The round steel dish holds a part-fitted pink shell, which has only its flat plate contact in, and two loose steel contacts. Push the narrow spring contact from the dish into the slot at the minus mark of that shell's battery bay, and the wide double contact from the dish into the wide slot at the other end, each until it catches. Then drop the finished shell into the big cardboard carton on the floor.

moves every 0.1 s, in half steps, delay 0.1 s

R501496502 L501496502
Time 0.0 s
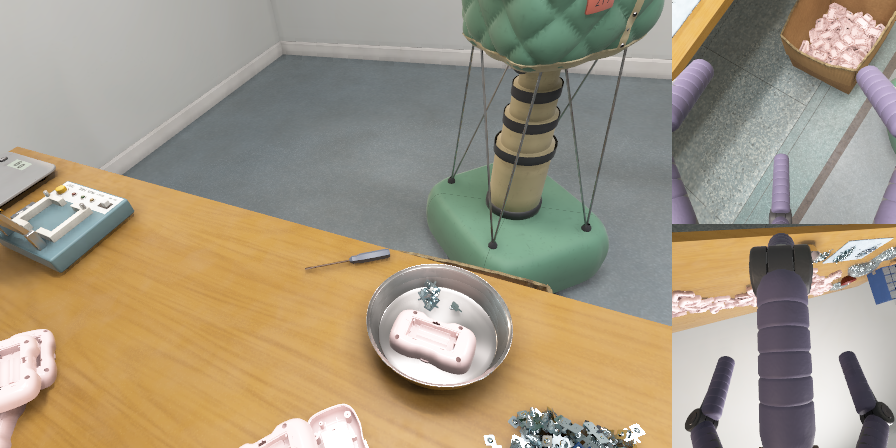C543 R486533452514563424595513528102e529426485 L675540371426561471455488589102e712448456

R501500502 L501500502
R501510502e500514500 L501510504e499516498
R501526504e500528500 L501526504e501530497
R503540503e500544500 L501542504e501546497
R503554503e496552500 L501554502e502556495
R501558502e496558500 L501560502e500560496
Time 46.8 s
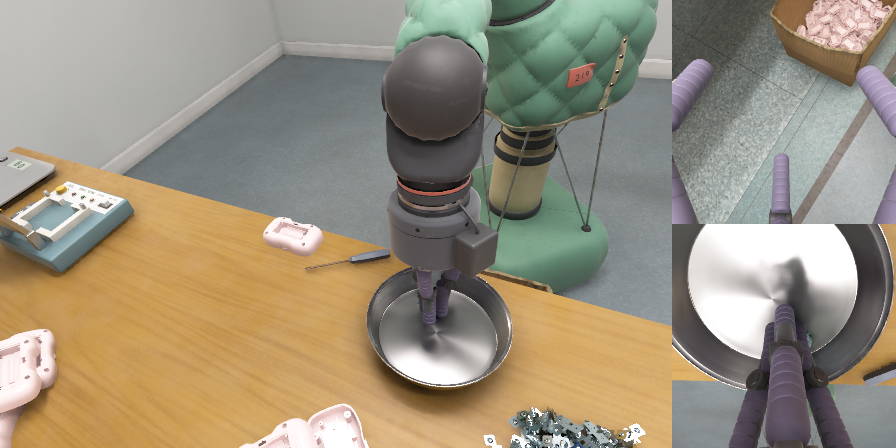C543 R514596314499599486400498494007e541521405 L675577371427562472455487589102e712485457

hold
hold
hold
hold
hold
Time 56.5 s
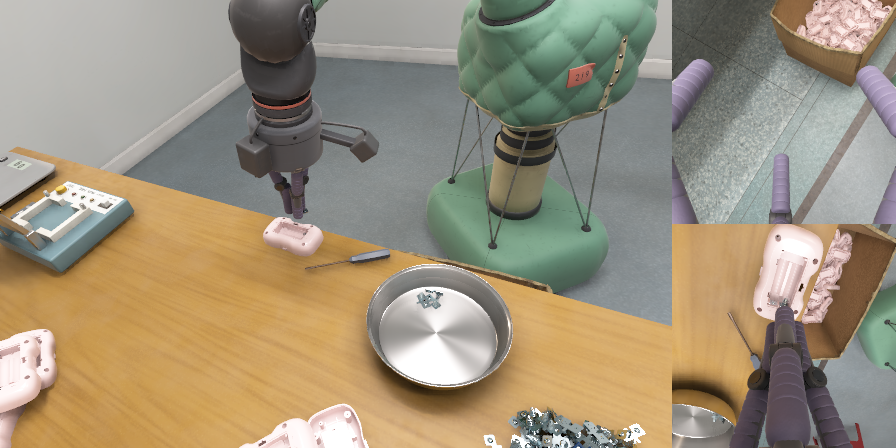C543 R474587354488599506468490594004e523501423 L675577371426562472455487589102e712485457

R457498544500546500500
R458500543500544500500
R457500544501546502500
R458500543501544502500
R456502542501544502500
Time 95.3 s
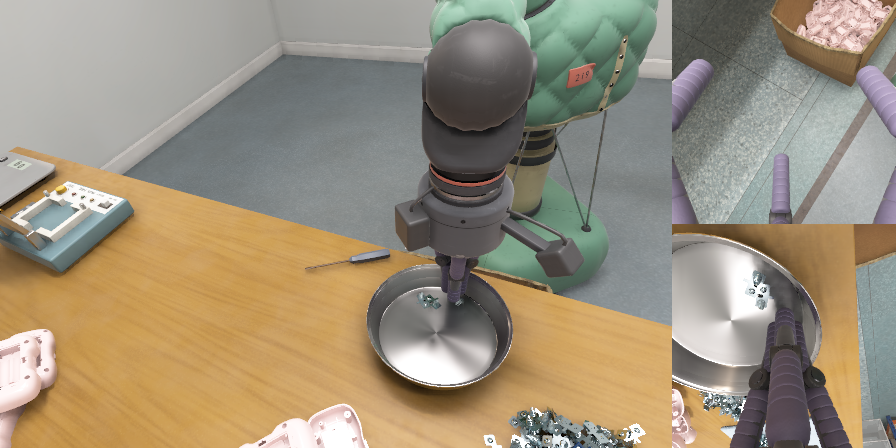C543 R521595319499600498522502597002e545519404 L675577371427562472455487589102e712485457

hold
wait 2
R501496504500500500514
hold
R501492504
R501484502
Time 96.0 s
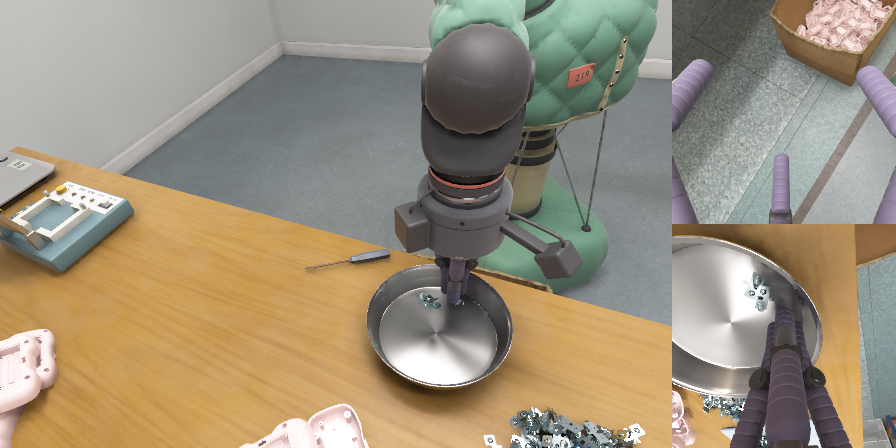C543 R521595319499600498522502597005e545519404 L675577371427562472455487589102e712485457

R498480494497496503497
R493484481494490507500
R488492473491486510500
R485500471490488508500
R488506479494490507500
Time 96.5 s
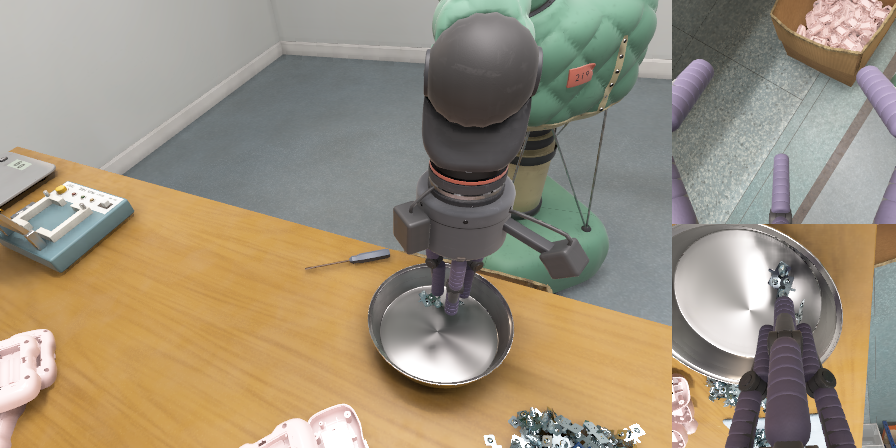C543 R520593315495600495517506598014e546522403 L675577371427562472455487589102e712485457

R491510488
R499514498e510548492
R501510502498500501500e503520497
hold
hold
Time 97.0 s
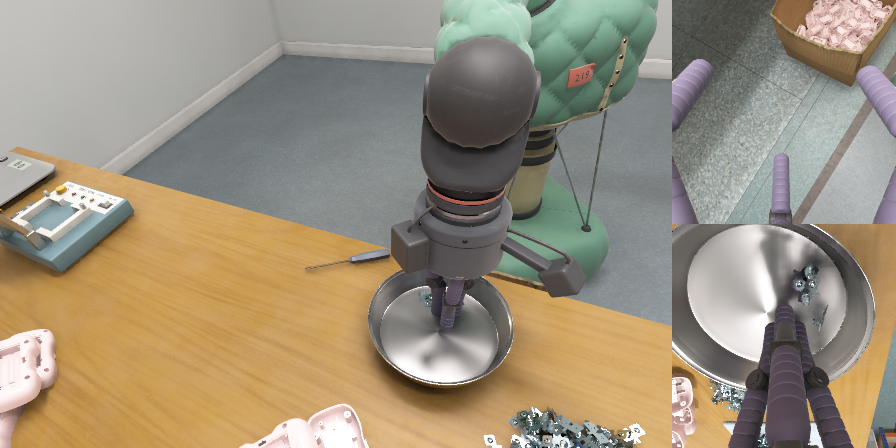C543 R518596312494599492514509599007e548532401 L675577371427562472455487589102e712485457

hold
hold
R503496507
hold
R503494509
hold
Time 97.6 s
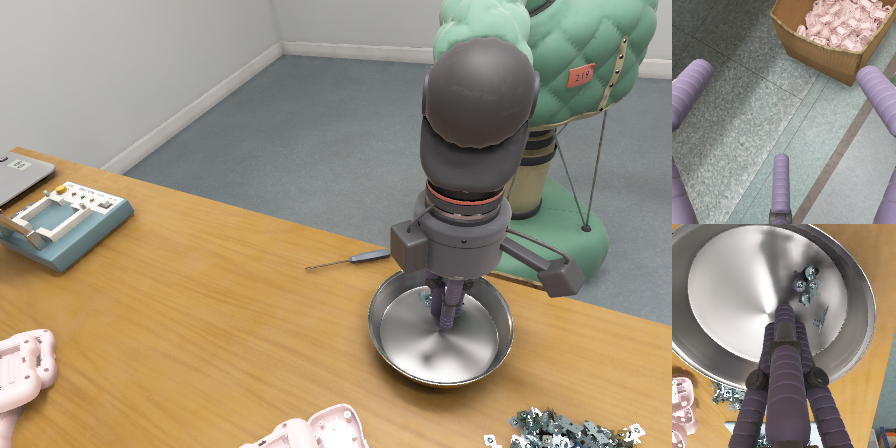C543 R518596312494599492514509599007e548531401 L675577371426562472455487589102e712485457

hold
hold
hold
R501496504501494502500
R503496503501486502500
R503498503501474504500
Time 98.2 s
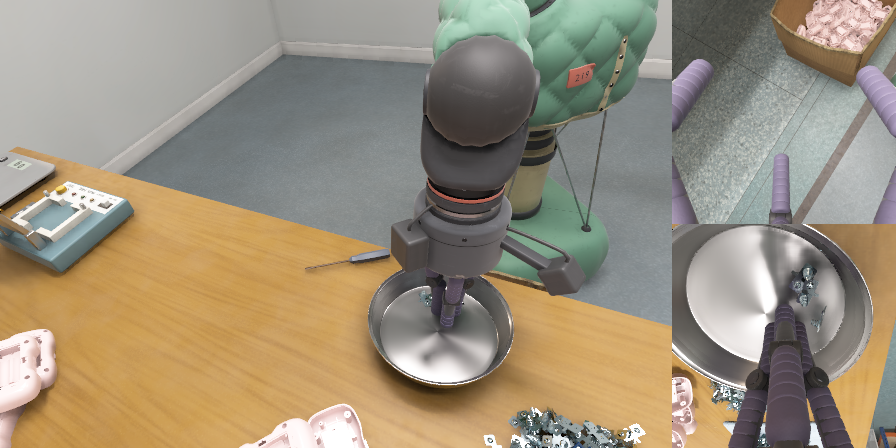C543 R518596313494599492513509599007e547529402 L675577371427562472455487589102e712485457

R506498504501466504500
R506496504501460504500
R506496504501458504500
R506498504501456504500
R505500502501458504500
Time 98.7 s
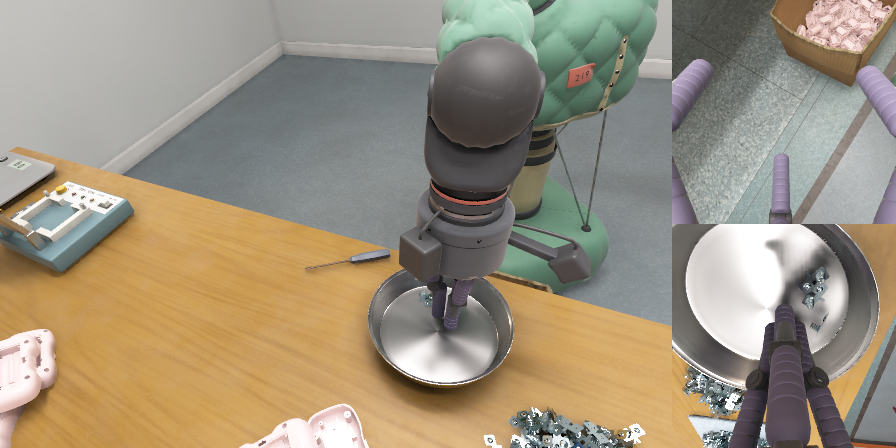C543 R518596312493599492489507599007e547529401 L675577371426562472455487589102e712485457

R505498502501460504500
R506498504500466504500
R505498507500476504500
R505496509499486503500
R503496509
